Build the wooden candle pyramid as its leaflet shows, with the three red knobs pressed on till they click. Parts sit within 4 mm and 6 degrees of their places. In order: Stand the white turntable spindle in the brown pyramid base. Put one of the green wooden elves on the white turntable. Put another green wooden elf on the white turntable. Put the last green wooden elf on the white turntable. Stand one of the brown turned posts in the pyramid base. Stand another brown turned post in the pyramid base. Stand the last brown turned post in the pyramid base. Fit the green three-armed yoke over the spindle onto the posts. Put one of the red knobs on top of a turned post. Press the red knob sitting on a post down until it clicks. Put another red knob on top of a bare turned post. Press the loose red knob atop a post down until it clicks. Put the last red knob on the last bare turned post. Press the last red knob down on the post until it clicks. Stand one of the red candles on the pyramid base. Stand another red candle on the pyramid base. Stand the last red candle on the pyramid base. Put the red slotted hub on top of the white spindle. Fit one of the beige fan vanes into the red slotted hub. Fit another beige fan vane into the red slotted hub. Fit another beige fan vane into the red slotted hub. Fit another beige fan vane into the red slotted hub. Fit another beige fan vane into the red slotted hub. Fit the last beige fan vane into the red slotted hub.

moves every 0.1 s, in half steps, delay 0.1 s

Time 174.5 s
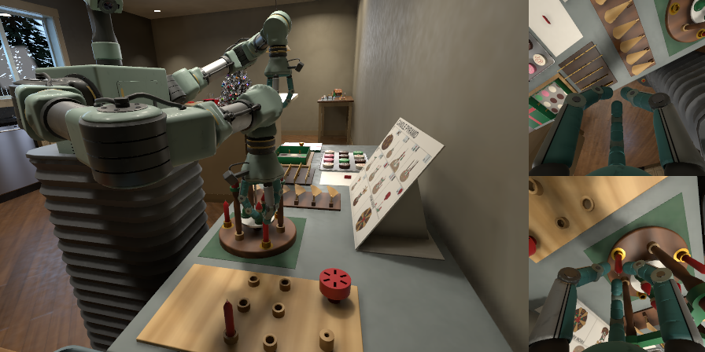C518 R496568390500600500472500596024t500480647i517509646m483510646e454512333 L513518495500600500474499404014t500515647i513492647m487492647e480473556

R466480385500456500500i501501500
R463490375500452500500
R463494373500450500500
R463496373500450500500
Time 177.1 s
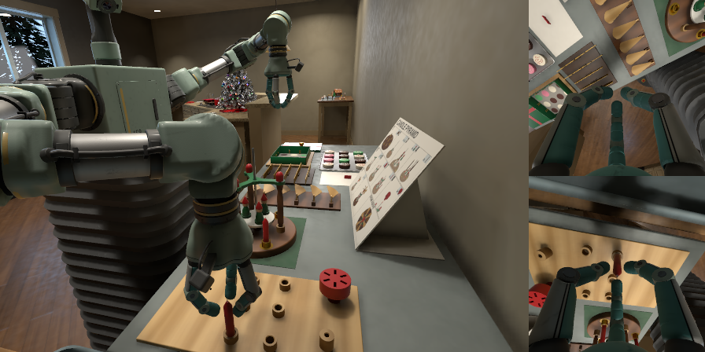C518 R481579335500600500418500557025t500480646i518510646m482510646e416510309 L513517495500600500474500403014t500515647i513492647m487492647e480473556

hold
hold
hold
hold
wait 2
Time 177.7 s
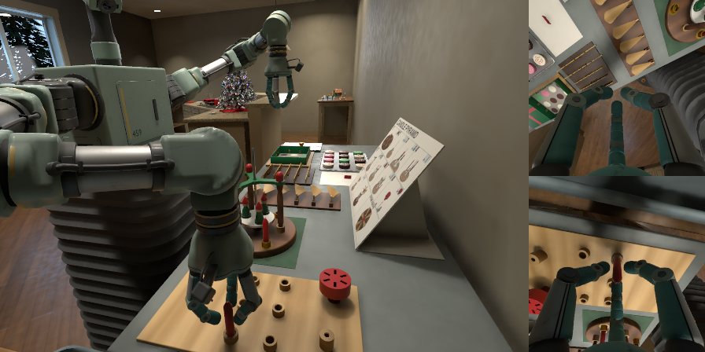C518 R481581335500600500418500557025t500480646i518510646m482510646e416511309 L513517495500600500474500403014t500515647i513492647m487492647e480473556

Rt500504500i496498500m504498500
hold
Rt500504500
Rt500504500i496498500m504498500
Rt500504500i496498500m504498500
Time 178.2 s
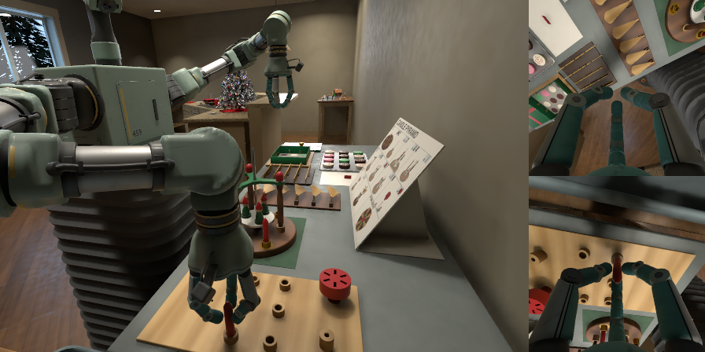C518 R481581335500600500418500557016t500484646i514508646m486508646e416511309 L513517495500600500474500403014t500515647i513492647m487492647e480473556

Rt500504500i496498500m504498500
Rt500504500i496497500m504497500
Rt500502499i496498498m504498498
R498498500t500508495i489493493m511493493
Rt500514491i482489487m518489487
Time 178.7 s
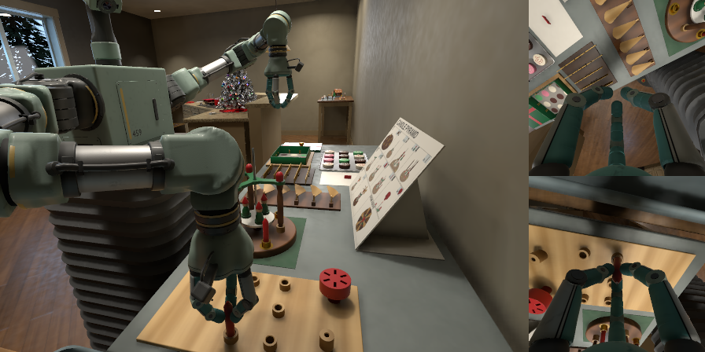C518 R481581335500600500418500557011t500487647i511507647m489507647e416511309 L513517495500600500474500403014t500515647i513492647m487492647e480473556

R498488500t500515492i481489487m519489487
R498468502
R509452518498498500500m518490488
R526444547498494500500t500514492e545470514
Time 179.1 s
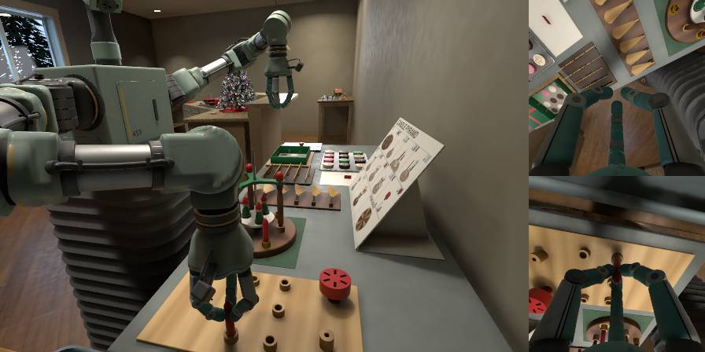C518 R481579335501600500418500557008t500488646i510506646m490506646e416510309 L513517495500600500474500403014t500515647i513492647m487492647e480473556

R547444578498488500500
R562448604500482500500
R572452615500476500500
R575456619500474500500
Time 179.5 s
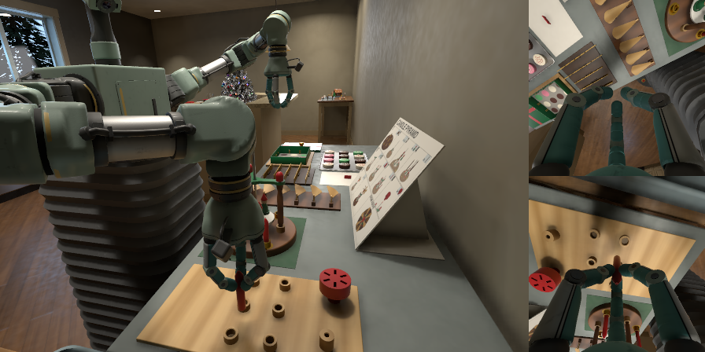C518 R488571346500600500415501552008t500488646i510506646m490506646e428505314 L513517495500600500474500403014t500515647i513492647m487492647e480473556

R575456621500472500500
R573456621500472500500
R573456621500472500500
R571458621500472500500
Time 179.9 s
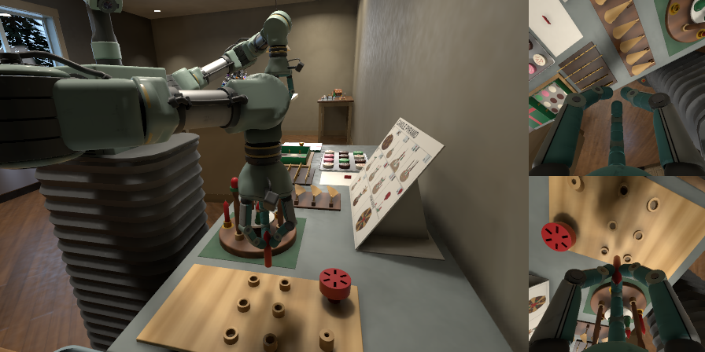C518 R500565364500600500408500539008t500488646i510506646m490506646e445502325 L513518495500600500474500404014t500515647i513492647m487492647e480473556

R569458623500472498500
R567458626500470498500
R561456628500470498500
R553456630500470500500
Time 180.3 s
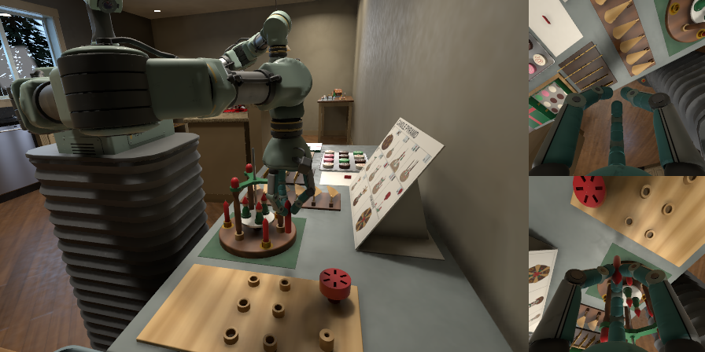C518 R512558384500600499403501524008t500488646i510506646m490506646e459497340 L513518495500600500474500404014t500515647i513492647m487492647e480473556

R541456633500472500500
R527456635500472500500
R501460636502472498500
R473464631502472498500
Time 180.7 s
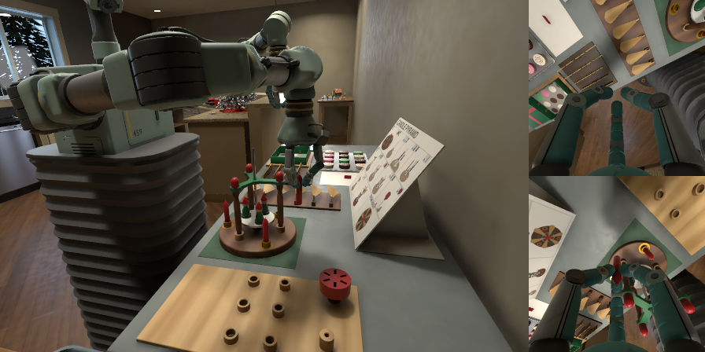C518 R518552405500600499400500509008t500488646i510506646m490506646e469492357 L513518495500600500474500404014t500515647i513492647m487492647e480473556

R447482624502472500500
R430510613500476500500
R433544591500482500500
R450578562
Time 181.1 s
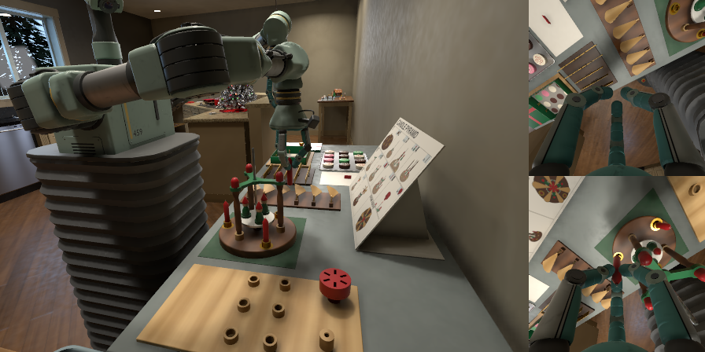C518 R511550424501600499400501494008t500488646i510506646m490506646e473492366 L513518495500600500474500404014t500515647i513492647m487492647e480472556

R471592533
R486588513
R494572502
R496552500500500500500
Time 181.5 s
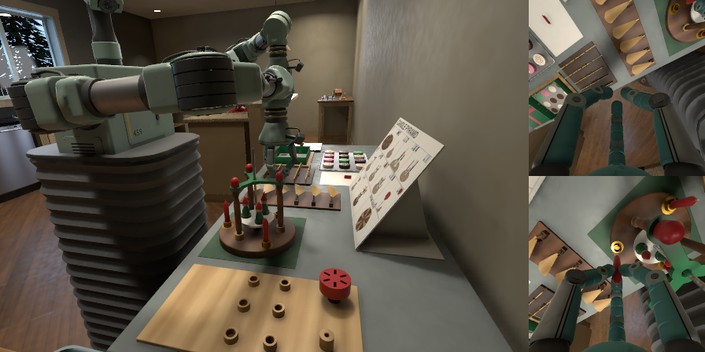C518 R507564430501600499400500491008t500488646i510506646m490506646e475501368 L513518495500600500474500404014t500515647i513492647m487492647e480472556

R496538498
R498528498
R498520498
R498514498
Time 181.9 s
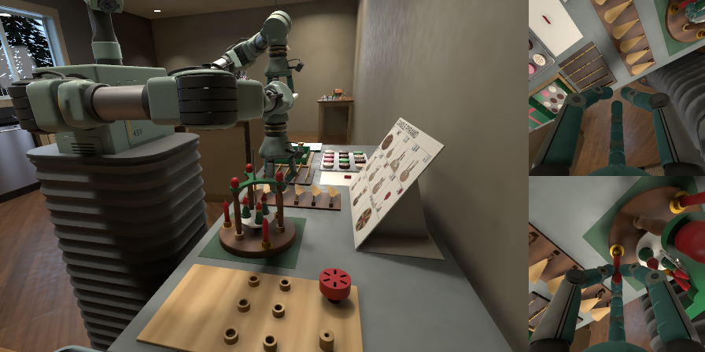C518 R507570430500600499400500491008t500488645i510506646m490506646e475505368 L513518495500600500474500404014t500515647i513492647m487492647e480472556

R498508498
hold
hold
hold
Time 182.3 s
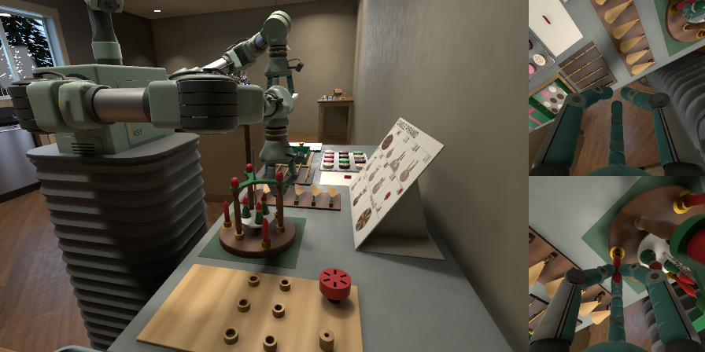C518 R507572430500600499400500491008t500488646i510506646m490506646e475506368 L513518495500600500474500403014t500515647i513492647m487492647e480472556

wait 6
R496498498
hold
hold
hold
hold
R498500496504500502500
R498504494508500502500
R498508494
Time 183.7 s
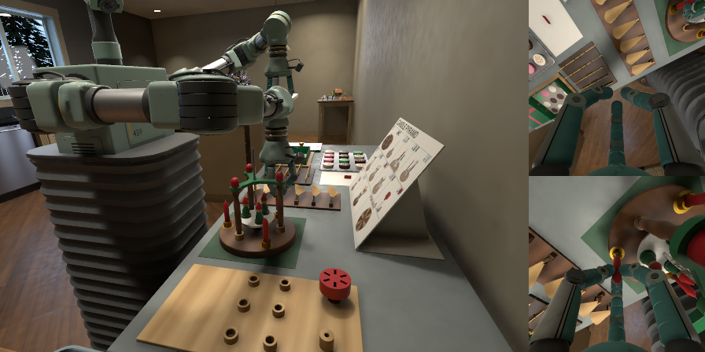C518 R507572430500600501400500491008t500488646i510506646m490506646e474507367 L513518495500600500474500404014t500515647i513492647m487492647e480472556

R496510496506500502500
R496512498
R496512498
R498512498
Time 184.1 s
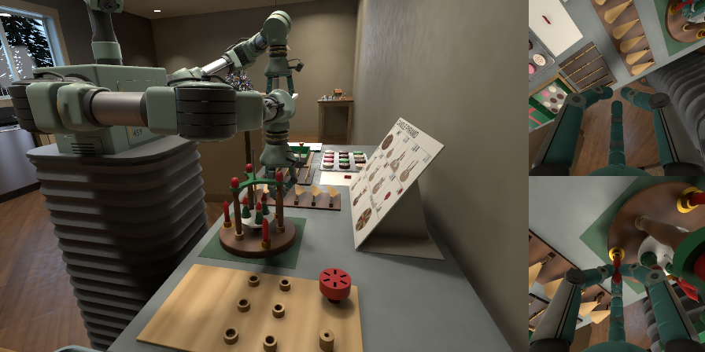C518 R507575430499600503400499491008t500488645i510506646m490506646e474509366 L513518495500600500474500404014t500515647i513492647m487492647e480472556

R498512498i482489488m519491488
R498512498
R496514500
R496514500
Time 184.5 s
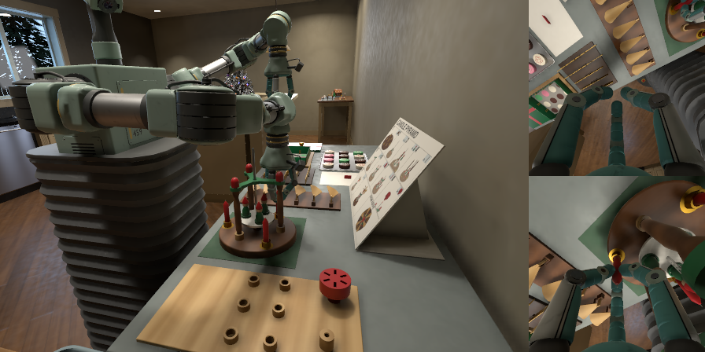C518 R507576430499600503400499491008t500488645i510506646m490506646e474510366 L513517495500600500474500403014t500515647i513492647m487492647e480472556

R496516500
R496518498
R496518498
hold
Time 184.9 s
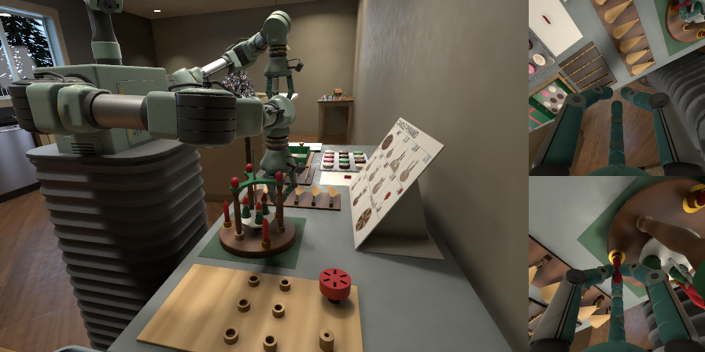C518 R507578430499600503400499491008t500489645i510506646m490506646e474511366 L513518495500600500474500403014t500515647i513492647m487492647e480473556

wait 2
R496506498t500507497i491494495m510495495
R496504498t500501500i499500500m501500500
Rt500499500i501501500m499501500
R496502498t500497500i502501500m498501500
R496498498t500496500i503502500m497502500
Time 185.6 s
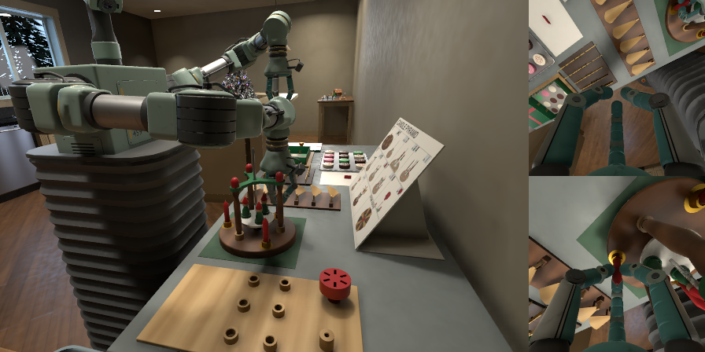C518 R507579430499600503400499491012t500487646i512507646m488507646e474512366 L513518495500600500474500403014t500515647i513492647m487492647e480473556

R496490500t500491500i508504500m492504500
R496472500t500483500i515508500m485508500
R498450500t500477500i520512500m479511500e502476502
R498416498t500480501i518511501m482510501e502456498
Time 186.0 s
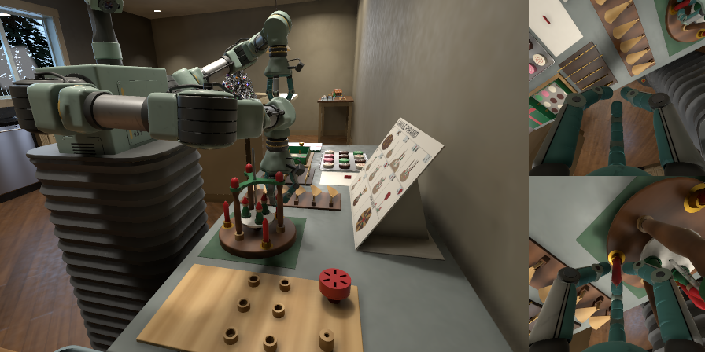C518 R506577430499600503400499491034t500474646i521512646m479512646e474510366 L513518495500600500474500404014t500515647i513492647m487492647e480472556

R498388498
R500366496i506503500
R508358492
R535378475
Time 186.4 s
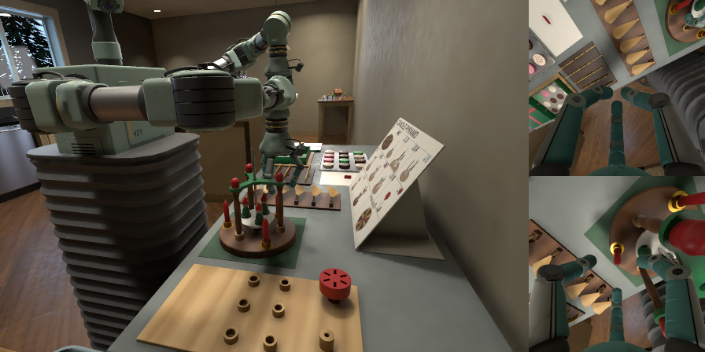C518 R507561430499600503400499491067t500458647i536521647m465520647e474498366 L513518495500600500474500403014t500515647i513492647m487492647e480473556

R564410454
R581462425500502500500
R584504401
R567534381498504498500
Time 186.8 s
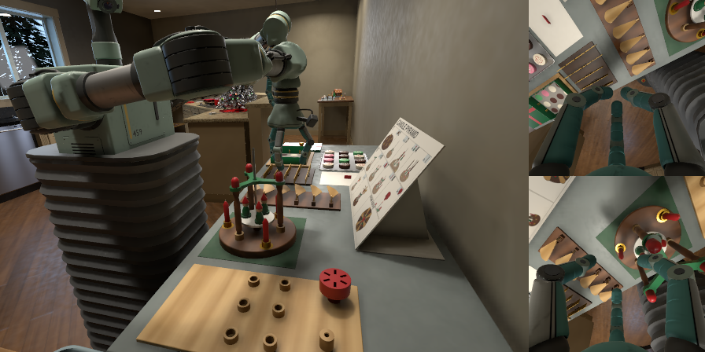C518 R516548423499600503400499491068t500458647i536521647m464520647e472491365 L513518495500600500474499403014t500515647i513492647m487492647e480473556

R549548366
R531550359
R518552355498502498500
R512550355498502498500
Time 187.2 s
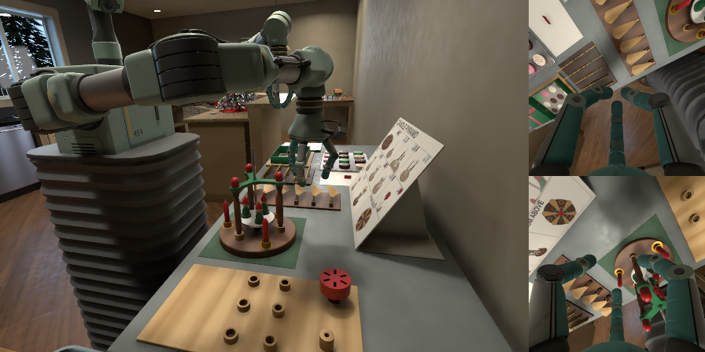C518 R525555402499600503400500493068t500458647i536521647m464520647e469495355 L513518495500600500474500404014t500515647i513492647m487492647e480473556

R506552356496504500500
R504552354
R502552356498504500500
R502552356498504498500
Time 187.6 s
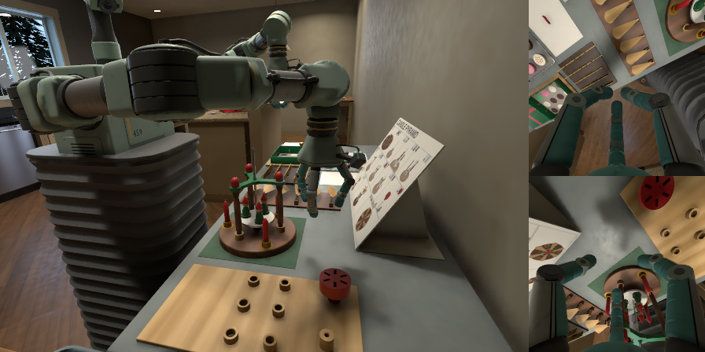C518 R527563380499600501400499495068t500458647i536521647m464520647e464499345 L513518495500600500474500404014t500515647i513492647m487492647e480473556

R501550362
R499548380
R498544404
R500536438
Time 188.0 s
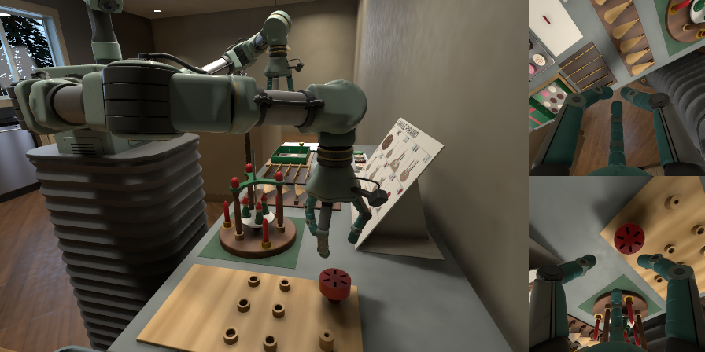C518 R528572359500600501400500496068t500458647i536521647m464520647e459504339 L513518495500600500474500403014t500515647i513492647m487492647e480473556

R499530466
R497518486
hold
R496502498
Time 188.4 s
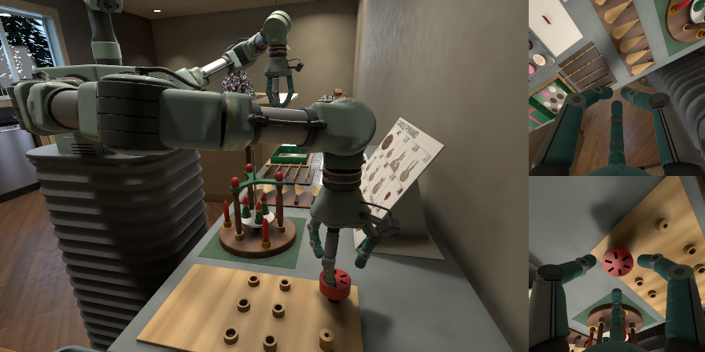C518 R528576353500600501400500496068t500458647i536521647m464520647e459506339 L513518495500600500474500403014t500515647i513492647m487492647e480473556

hold
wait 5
R498496502
hold
hold
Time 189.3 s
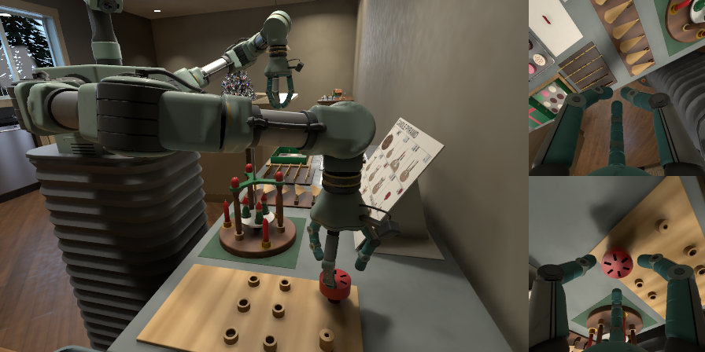C518 R528577353500600501400500496068t500458647i536521647m464520647e459507339 L513518495500600500474500404014t500515647i513492647m487492647e480473556

hold
R496498500
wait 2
R494516500498502500500
R494534500
R494548500
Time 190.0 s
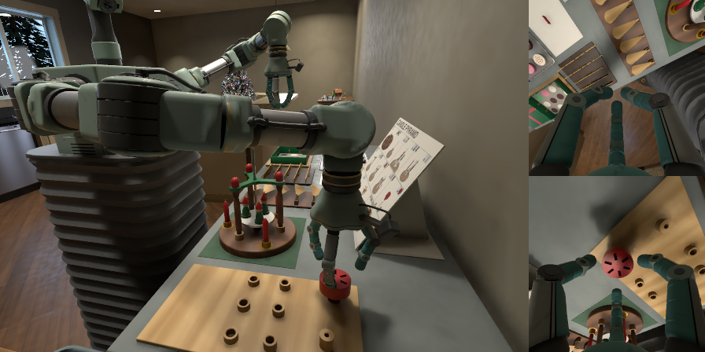C518 R528578353500600500400500497068t500458647i536521647m464520647e459508339 L513518495500600500474500404014t500515647i513492647m487492647e480473556

R496546500
R496532500
hold
hold
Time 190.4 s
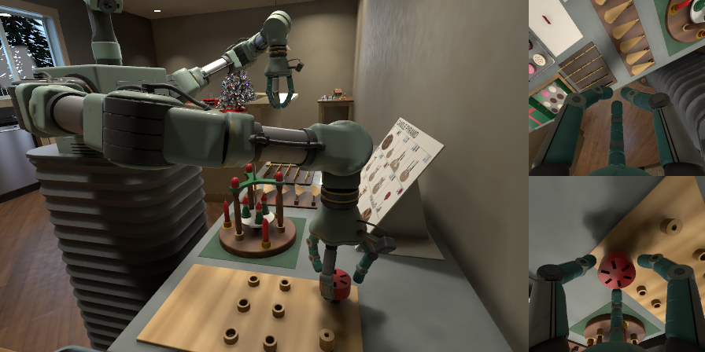C518 R528585353500600500400500497068t500458647i536521647m464520647e459511339 L513518495500600500474500403014t500515647i513492647m487492647e480473556

hold
hold
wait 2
R498498498t500506500i496498500m505497500
hold
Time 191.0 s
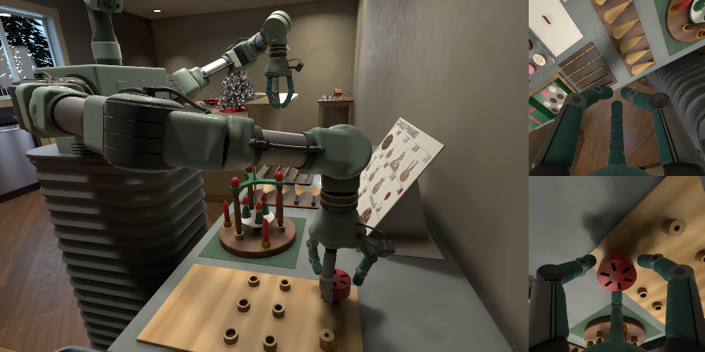C518 R528585353500600500400500497066t500459647i536521647m465520647e459511339 L513518495500600500474500404014t500515647i513492647m487492647e480473556

Ri496498500m505497500
Rt500506500i496498500m505497500
Rt500506500i496498500m505497500
Rt500506500i496498500m505497500
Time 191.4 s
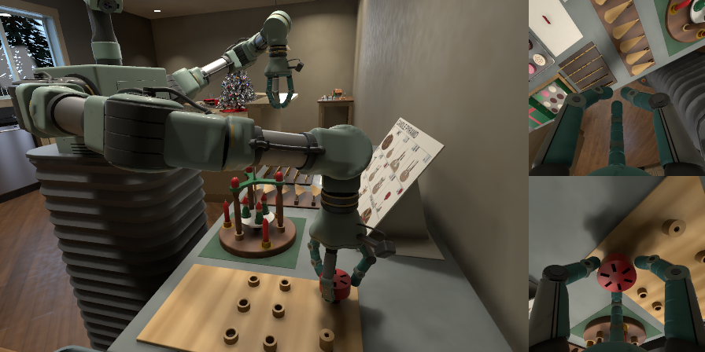C518 R528585353500600500400500497053t500466647i531518647m471517647e459512339 L513518495500600500474500403014t500515647i513492647m487492647e480473556

Rt500500499i496498500m501500499
Rt500502499i499499500m503498499
Rt500508498i493496498m509495497
Rt500513496i487493495m515491494
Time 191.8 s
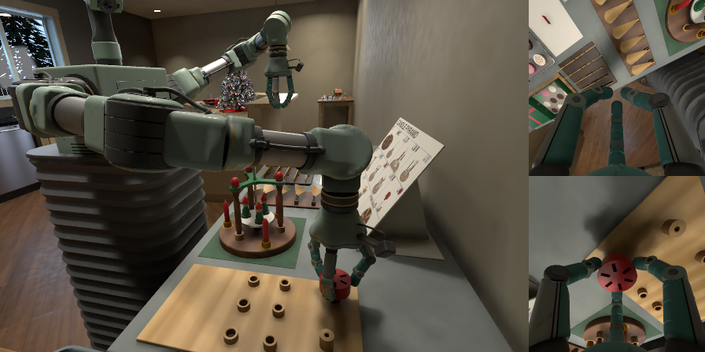C518 R528585353500600500400500497051t500467647i530517647m471517647e459512339 L513518495500600500474500404014t500515647i513492647m487492647e480473556

Rt500516495i483490493m519489492
hold
R496486500m518489493
R496468500
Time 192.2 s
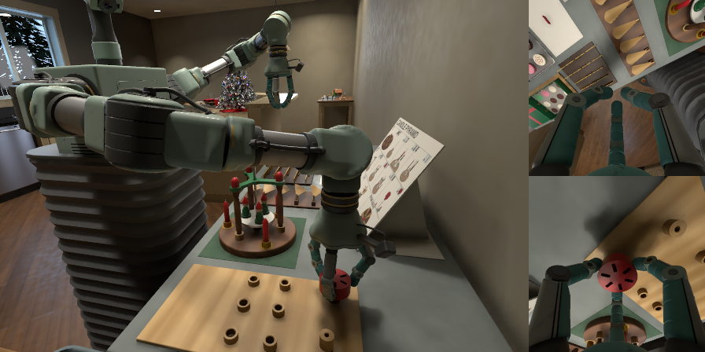C518 R528585353500600500400500497049t500468647i529517646m473516646e459512339 L513518495500600500474500404014t500515647i513492647m487492647e480473556

R492442508
R483420523
R470406545e489456486
R457402570e487454486
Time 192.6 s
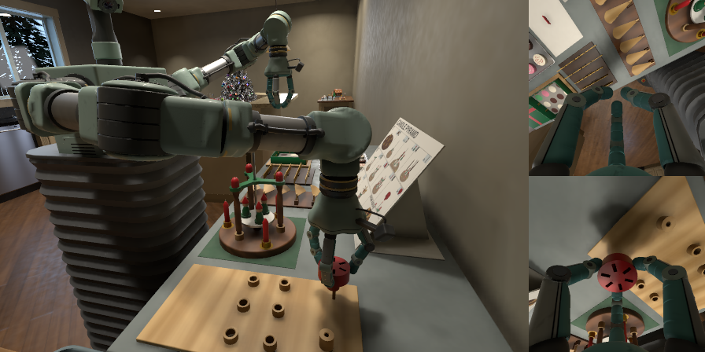C518 R526575356500600500400500497049t500468647i529516646m473516646e458505337 L513518495500600500474500404014t500515647i513492647m487492647e480473556

R447404586500498500500e490452490
R442406594
R440406598
R438408598502498500500
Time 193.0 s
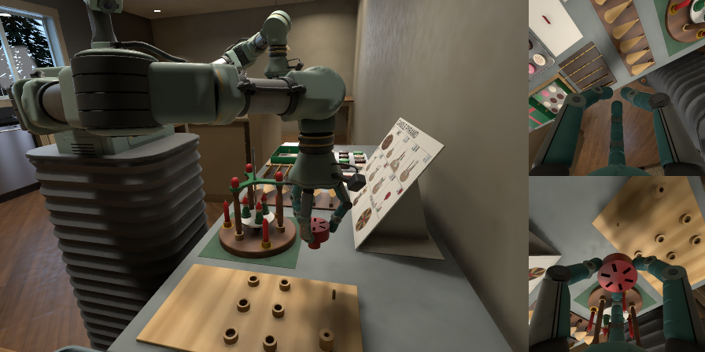C518 R518561370501600499400501496049t500468647i529516646m473516646e456497335 L513517495500600500474500403014t500515647i513492647m487492647e480473556

R438408598i483491494m517488493
R438408598502498502500
R438408598500498502500
R438408598500496502500
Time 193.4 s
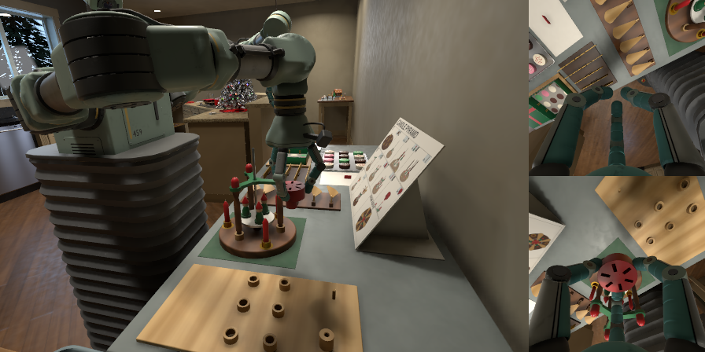C518 R509547385501600500400501495049t500468647i529517646m472516646e456489337 L513518495500600500474500404014t500515647i513492647m487492647e480473556

R440408598
R440408598
R442412594
R443418588502498500500
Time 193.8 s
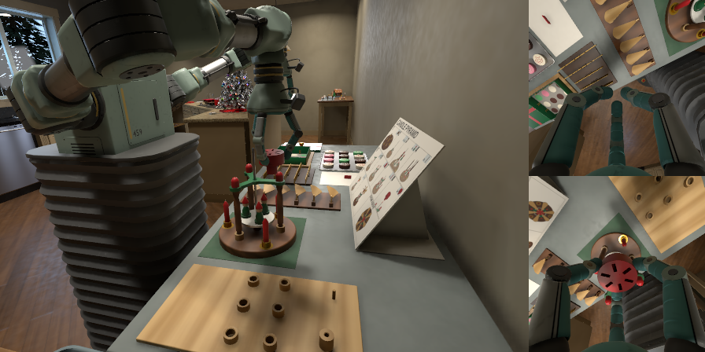C518 R500533400500600500400500494049t500468647i529517646m472516646e458480344 L513518495500600500474500404014t500515647i513492647m487492647e480473556

R449430576
R458442564
R466458549
R473472537
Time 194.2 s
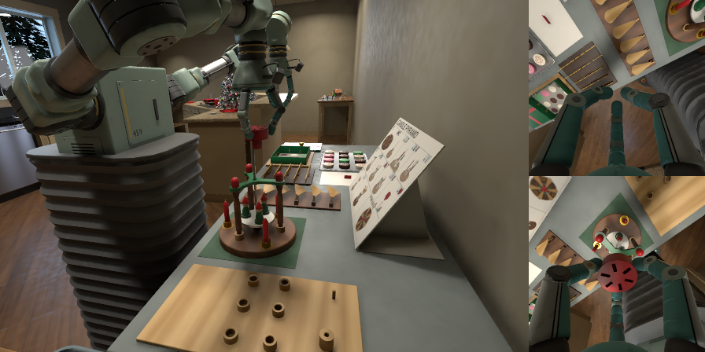C518 R493523412501600500400501493049t500468647i529517646m472516646e460474350 L513518495500600500474500404014t500515647i513492647m487492647e480473556

R481486527
R487498515
R492506506
R496510500
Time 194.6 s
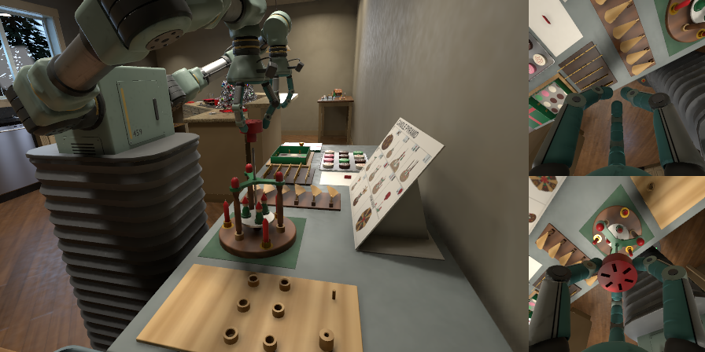C518 R491522415500600500400500493049t500468647i529517646m472516646e461473352 L513518495500600500474500403014t500515647i513492647m487492647e480473556

R498508498
hold
hold
hold
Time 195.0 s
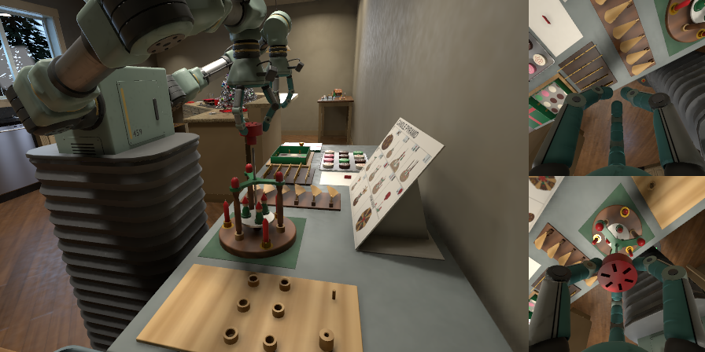C518 R491523415500600501400500493049t500468647i529517646m472516646e461474352 L513518495500600500474500404014t500515647i513492647m487492647e480473556

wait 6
R496498498
Rm516488493
hold
hold
R498500498498500500500
R498504500496500500500
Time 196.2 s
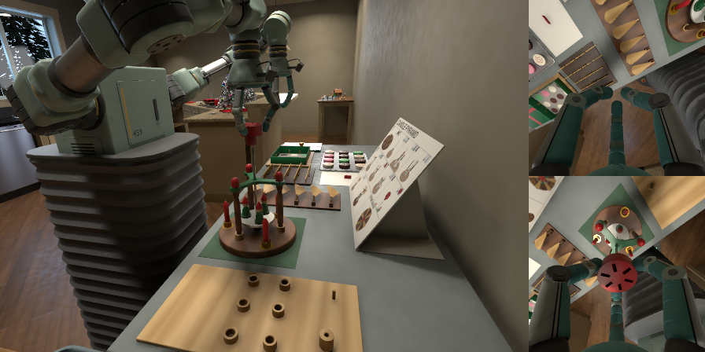C518 R491524415500600501400500493049t500468647i528517646m472516646e461474352 L513518495500600500474500403014t500515647i513492647m487492647e480473556

R498508500494502500500
R498512502
R498512500
R498514500
